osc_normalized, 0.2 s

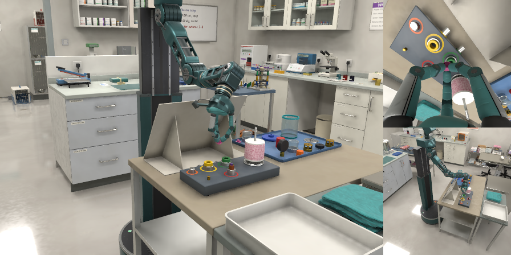R 604 52 147, 0 0 -100, -50 86 0, 7, tips 0 -13 152, 10 6 152, -9 5 152. Base. Camera 1700 -431 508, -91 31 -26, 32 95 1

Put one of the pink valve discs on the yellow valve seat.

[0.072, -0.156, -0.091, 0.003, -0.001, -0.181, 1.00, 0.000, 0.000, 0.000, 0.000, 0.000, 0.000, 0.000, 0.000, 0.000, 0.000, 0.000, 0.000]
